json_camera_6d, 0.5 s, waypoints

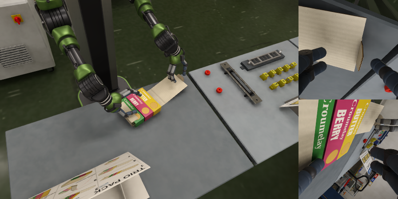R -63 15 919, 78 1 62, 19 -96 -22, 68, tips 0 -45 145, 12 40 146, -12 41 147. L 159 -125 1071, 15 80 58, 77 -47 44, 66, tips 0 43 146, 12 -40 146, -12 -40 146. Base. Camera 857, 8 -57 -82
{"right": {"position": [-0.063, 0.015, 0.919], "rotation": [-0.592, -0.291, 0.751, 0.191, -0.957, -0.221], "gripper": 0.068, "thumb": [0.000, -0.045, 0.145], "index": [0.012, 0.040, 0.146], "middle": [-0.012, 0.041, 0.147]}, "left": {"position": [0.159, -0.125, 1.071], "rotation": [-0.623, -0.381, 0.683, 0.767, -0.468, 0.439], "gripper": 0.066, "thumb": [0.000, 0.043, 0.146], "index": [0.012, -0.040, 0.146], "middle": [-0.012, -0.040, 0.146]}, "base": [0.000, 0.000, 0.000]}

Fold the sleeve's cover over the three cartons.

{"right": {"position": [-0.064, -0.013, 0.883], "rotation": [-0.599, -0.301, 0.742, 0.217, -0.953, -0.211], "gripper": 0.075, "thumb": [0.000, -0.049, 0.145], "index": [0.012, 0.040, 0.146], "middle": [-0.012, 0.041, 0.147]}, "left": {"position": [0.133, -0.110, 1.078], "rotation": [-0.618, -0.373, 0.692, 0.724, 0.073, 0.686], "gripper": 0.066, "thumb": [0.000, 0.042, 0.146], "index": [0.012, -0.041, 0.146], "middle": [-0.012, -0.040, 0.146]}, "base": [0.000, 0.000, 0.000]}
